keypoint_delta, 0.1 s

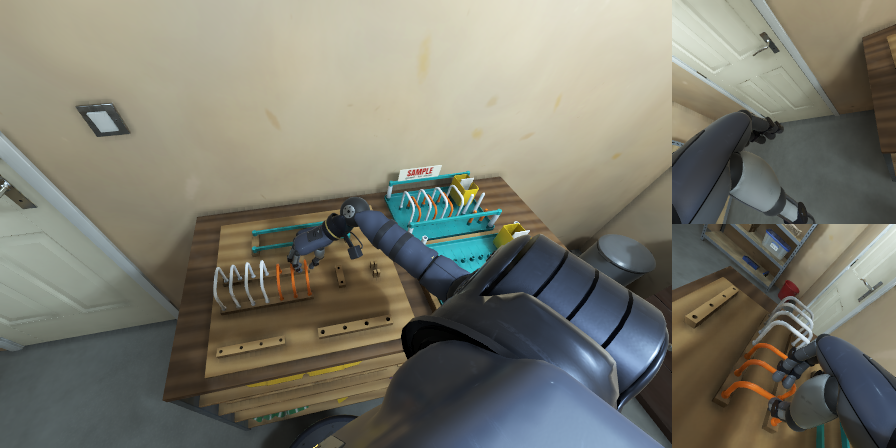R -85 653 418, -17 98 -3, -97 -17 -19, 18, tips 15 30 124, 24 63 125, 6 63 126, -9 40 66, -21 39 60. L -464 329 -31, 0 100 0, 66 0 -75, 96, tips 15 12 123, 21 -106 124, 4 -106 125, -13 -107 122, -28 -104 102. Base. Head -41 49. Camera 759, 0 75 66, 100 0 0

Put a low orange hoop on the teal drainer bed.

R500512501495499499504501501t499501500i500501500r500500500l500500500 L500500500 B500500500
